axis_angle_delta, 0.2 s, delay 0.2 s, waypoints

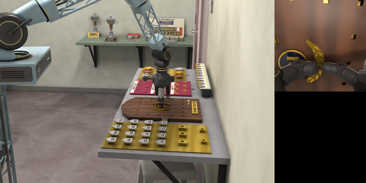R 715 358 17, 1 5 -100, 18 98 5, 4, tips 0 -15 153, 30 118 163, 0 12 156, -30 122 160. Base. Camera 469 -1408 651, 6 95 -30, 100 -7 0

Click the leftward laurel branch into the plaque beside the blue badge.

position: -0.1 -0.5 0.7; rotation: 0.87 0.32 0.38 0.7; gripper: 4.0; thumb: 0.0 -1.8 0.4; index: 0.0 0.7 -0.6; middle: 0.0 2.0 0.4; ring: 0.0 0.4 -0.3
base: 0.1 0.0 0.0
